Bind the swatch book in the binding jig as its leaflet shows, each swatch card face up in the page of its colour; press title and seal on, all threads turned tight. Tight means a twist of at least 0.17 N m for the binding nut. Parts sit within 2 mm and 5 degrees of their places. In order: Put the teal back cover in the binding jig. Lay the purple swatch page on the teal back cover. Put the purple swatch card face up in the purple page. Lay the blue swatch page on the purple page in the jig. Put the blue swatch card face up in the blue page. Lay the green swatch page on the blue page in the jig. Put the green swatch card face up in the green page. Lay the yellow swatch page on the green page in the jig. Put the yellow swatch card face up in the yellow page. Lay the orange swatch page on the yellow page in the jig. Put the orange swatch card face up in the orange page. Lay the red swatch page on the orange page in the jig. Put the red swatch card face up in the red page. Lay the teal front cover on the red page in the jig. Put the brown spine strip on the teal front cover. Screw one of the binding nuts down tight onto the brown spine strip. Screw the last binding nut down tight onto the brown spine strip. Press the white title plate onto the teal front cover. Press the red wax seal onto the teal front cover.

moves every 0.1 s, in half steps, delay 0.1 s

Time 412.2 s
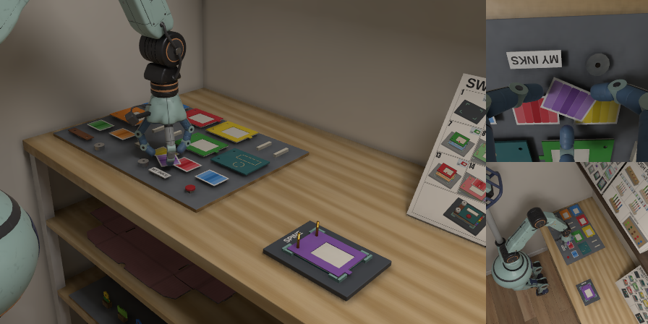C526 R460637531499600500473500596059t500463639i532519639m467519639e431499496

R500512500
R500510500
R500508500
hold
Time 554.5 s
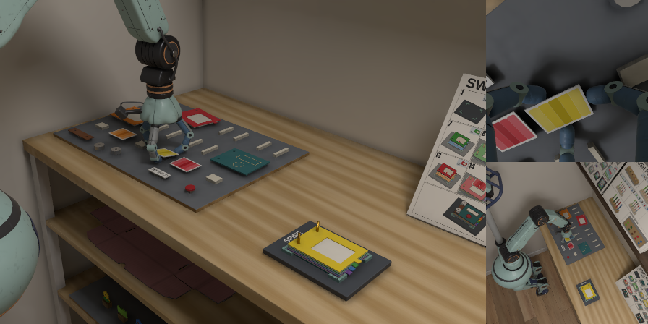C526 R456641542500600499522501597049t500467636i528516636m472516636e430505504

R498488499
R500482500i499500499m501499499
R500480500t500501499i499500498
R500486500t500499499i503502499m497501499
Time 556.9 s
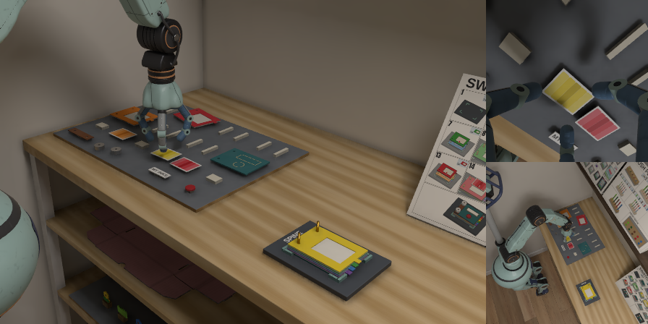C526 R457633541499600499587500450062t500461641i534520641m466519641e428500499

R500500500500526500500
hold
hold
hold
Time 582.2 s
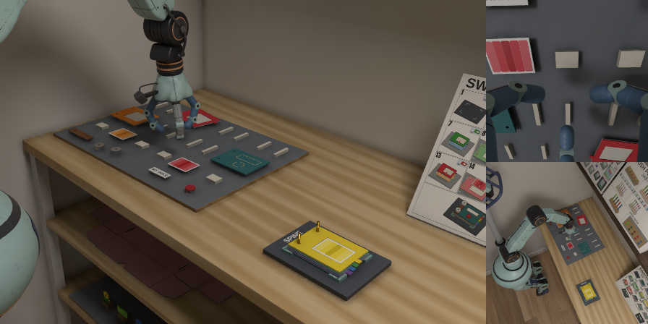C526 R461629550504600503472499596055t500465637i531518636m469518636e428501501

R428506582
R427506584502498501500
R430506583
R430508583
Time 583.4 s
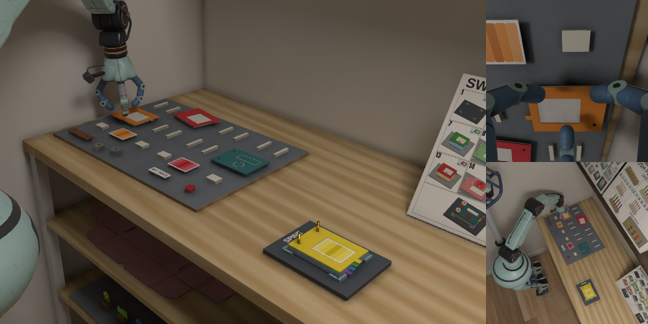C526 R423633594505600503471499596055t500465637i531518636m469518636e409517524

hold
hold
Rm496502504
Rm492505503
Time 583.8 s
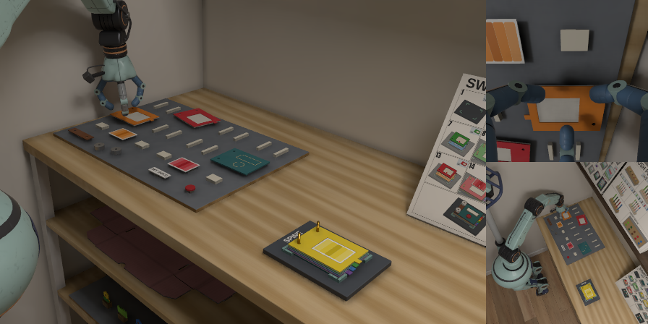C526 R423633594504600503471498596055t500465637i531518636m469518636e409517524

Rm491505503
Rm491506503
Rm493504503
Rm494504503
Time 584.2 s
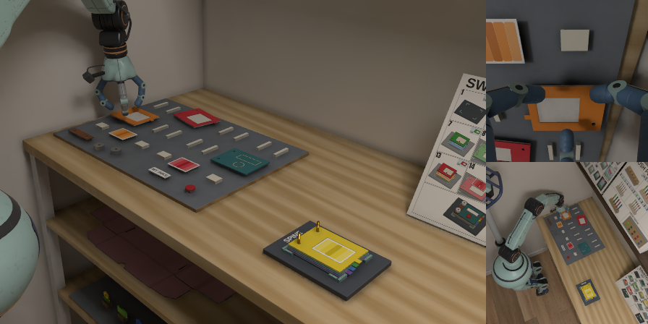C526 R423633594504600503471498596063t500465637i531518636m459524641e409517524

Rm494503502
Rm494503502
Rm494503502
Rm494503502
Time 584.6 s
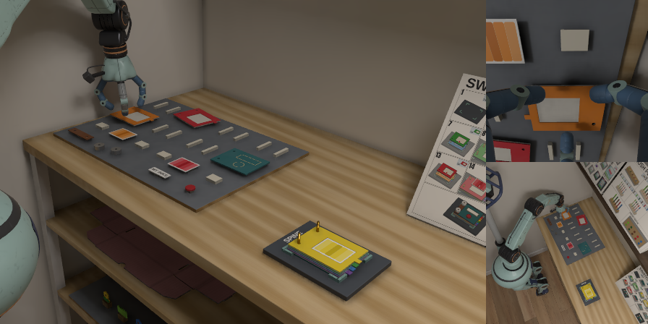C526 R423633594504600503471498596068t500465637i531518636m452528644e409517524

Rm494503501
Rm494503501
Rm494504501
Rm495503501
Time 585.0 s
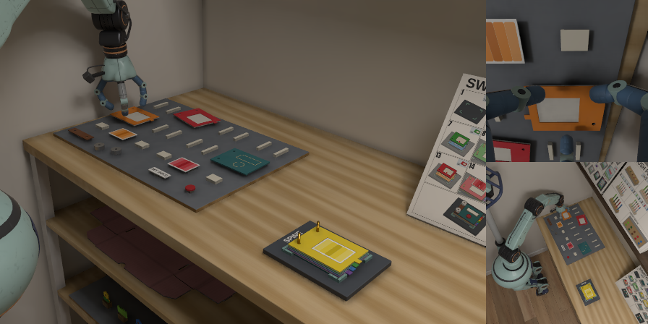C526 R423633594504600503471498596073t500465637i531518636m445531646e409517524

Rm495503501
Rm495503500
Rm494503500
Rm494504500
Rm494503499
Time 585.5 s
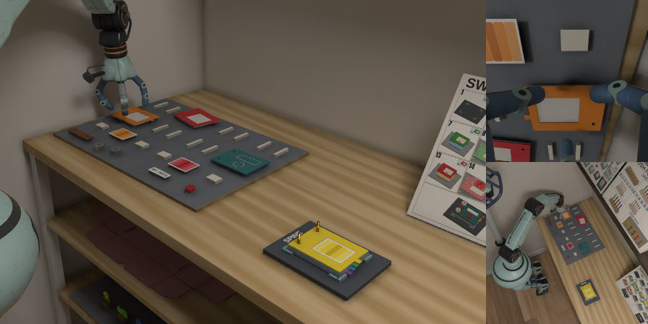C526 R423633594504600503471498596079t500465637i531518636m438536646e409517524

Rm494504499
Rm494504499
Rm495503499
Rm495503498
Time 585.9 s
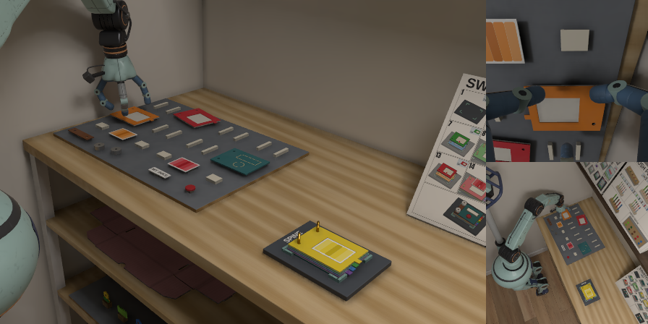C526 R423633594504600503471498596085t500465637i531518636m430540646e409517524

Rm495503498
hold
hold
R499514498502498501500
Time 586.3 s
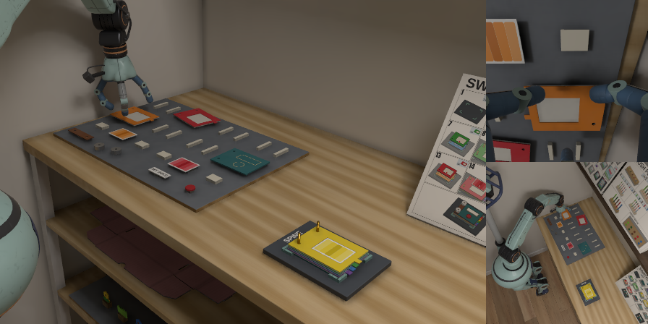C526 R423633594504600503471498596090t500465637i531518636m424544643e409517524

R497530495
R497534495
R499528498
R499520498
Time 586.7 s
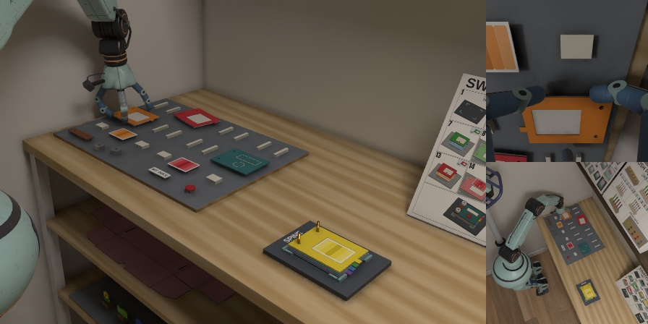C526 R422639593504600504470497595090t500465637i531518636m423545643e409519525

R500510500
R500504500
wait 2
Rm508496503
hold
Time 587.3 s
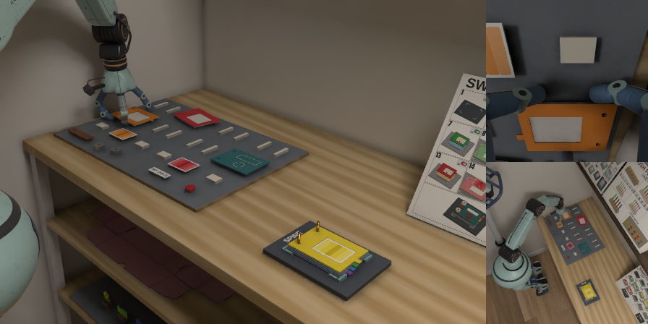C526 R422641593504600504470497595090t500465637i531518636m423545643e409521526

Rm507496503
Rm506496502
Rm507495502
Rm507495502
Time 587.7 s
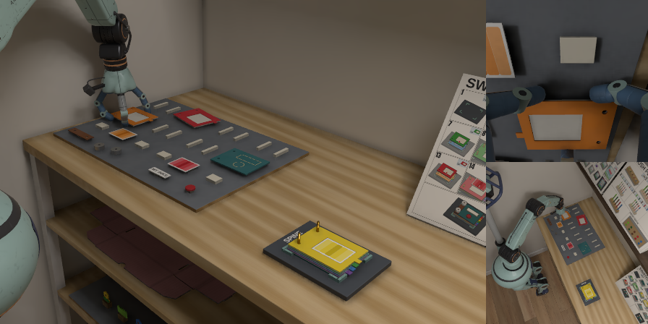C526 R422641593504600504470497595085t500465637i531518636m430541646e409521526

Rm508494502
Rm509493502
Rm511492503
Rm512491503
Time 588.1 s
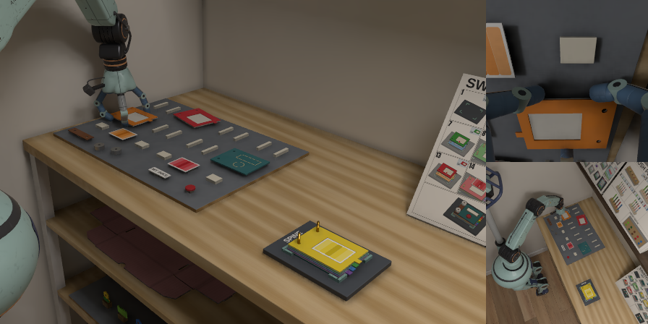C526 R422641593504600504470497595084t500464637i532517636m432539646e409521526

Ri498501500m514491504
Rm515491504
hold
R500494500
R500488500
R500480500
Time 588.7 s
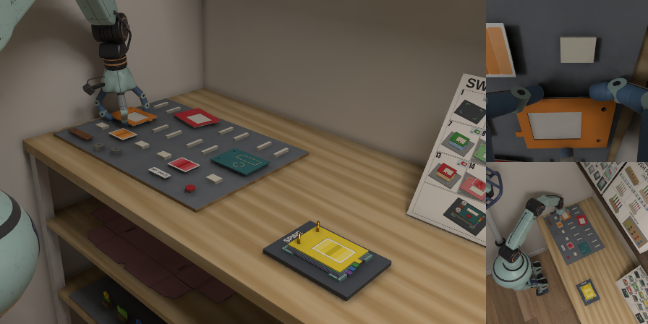C526 R422640593504600504470497595084t500463637i533516637m433538646e409521526

R500476500
R500484500
hold
hold
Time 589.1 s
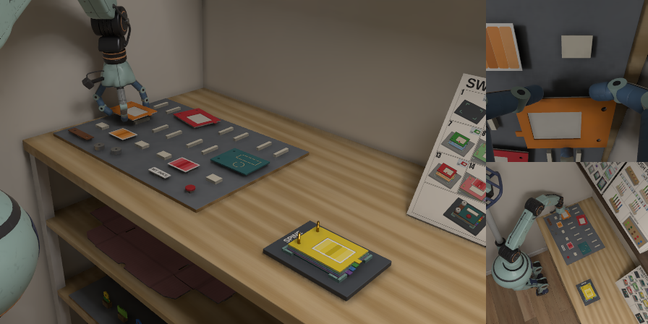C526 R422636593504600504470497595084t500463637i533516637m434538646e409518524

R500496500
R500492500
R500486500
R502478499
R509464488
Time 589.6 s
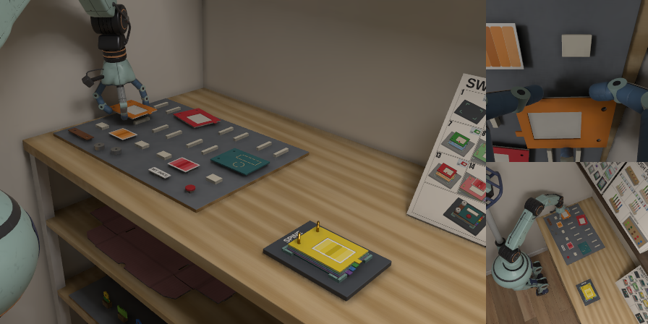C526 R422635593504600504470497595084t500463637i533516637m434538646e409517524

R520454472
R539464446
R556482424
R563494413
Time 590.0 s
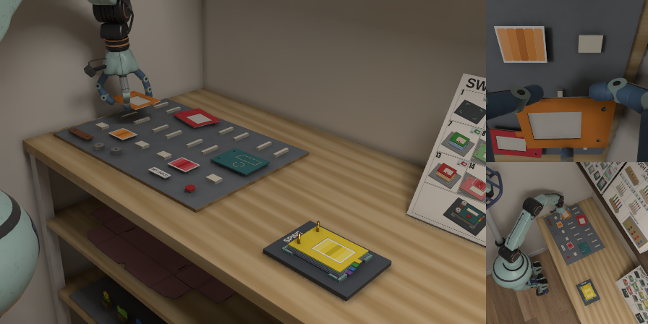C526 R427627586504600505470497595084t500463637i533516637m434538646e411509517

R563500412
R564500410498502499500
R564500410
R566500410
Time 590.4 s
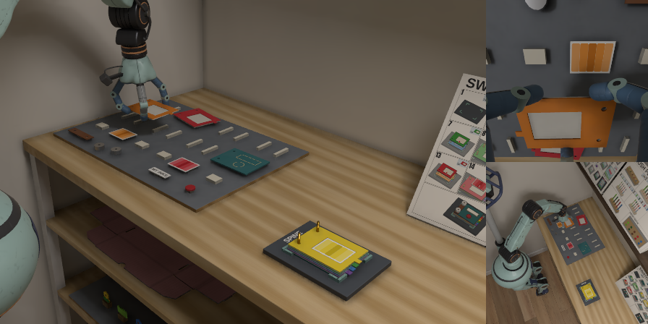C526 R441626567504600505470497595084t500463637i533516637m434538646e418501507

R565500412
R566500410
R563500412498502499500
R563502412
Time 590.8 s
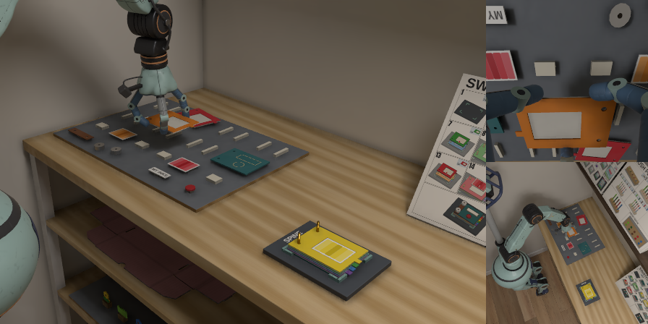C526 R456626547504600505471497596084t500463637i533516637m434538646e424496498

R563500412
R564500408
R566500408498502499500
R565500412
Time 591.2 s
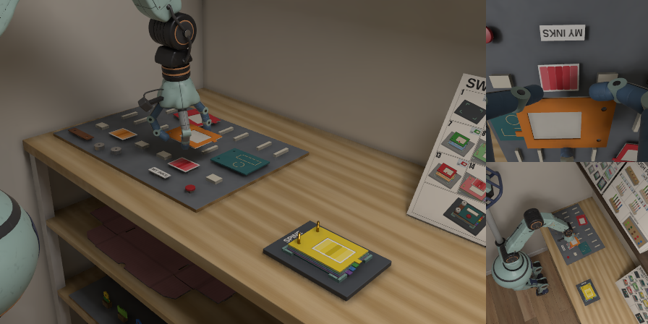C526 R470626528503600504471497596084t500463637i533516637m434538646e431494488

R563500412
R564500410
R564502410
R563502412498502499500
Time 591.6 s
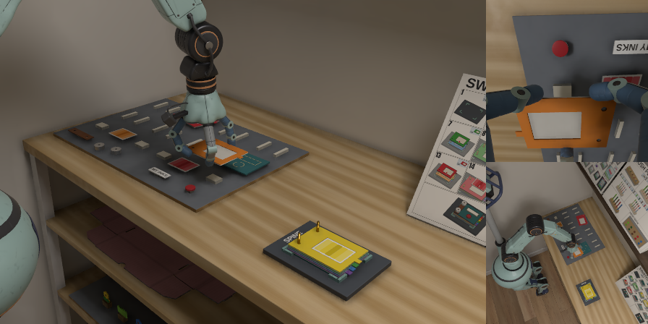C526 R485626508503600504472497596084t500463637i533516637m434538646e438494480

R563500412
R564500410
R564500410
R564500408
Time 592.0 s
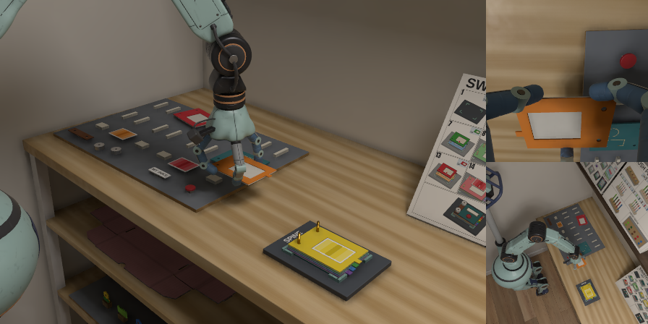C526 R499626489503600504473497596084t500463637i533516637m434538646e445496471

R564502410498502499500
R564500410
R563500412
R563500412499502498500
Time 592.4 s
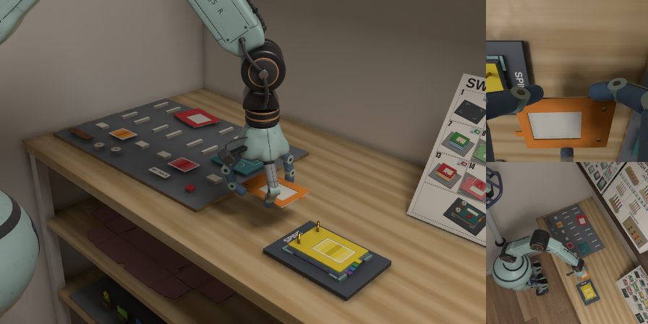C526 R514626469503600504474497596084t500463637i533516637m434538646e453500462

R563500413
R557500418
R550502429
R540500445
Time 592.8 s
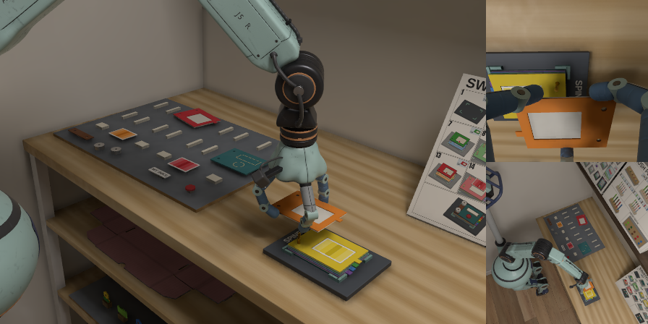C526 R527626450503600504474497597084t500463637i533516637m434538646e460506452

R527500460
R514500479
hold
hold
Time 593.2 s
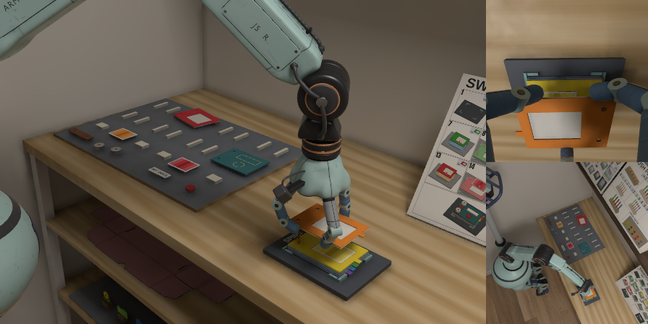C526 R534627441503600504474497597084t500463637i533516637m434538646e464511447

hold
hold
R501510502
R503520503500502500500
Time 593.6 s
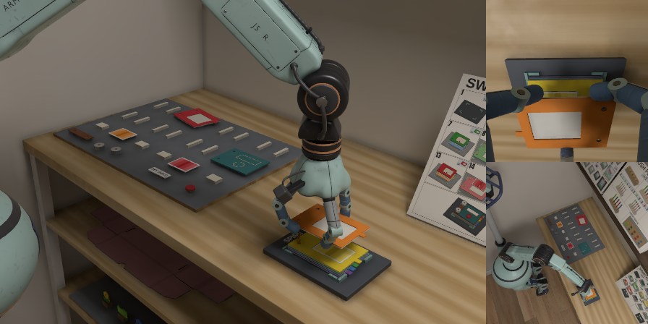C526 R534627441504600504474497597084t500463637i533516637m434538646e464511447

R503522503
R503520503
R501512502
hold
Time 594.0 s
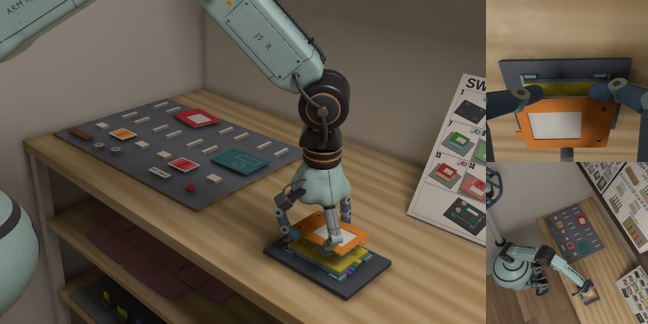C526 R535631441504600504475497597084t500463637i533516637m434538646e465513448

hold
hold
R499502498
R499504498
R501506498
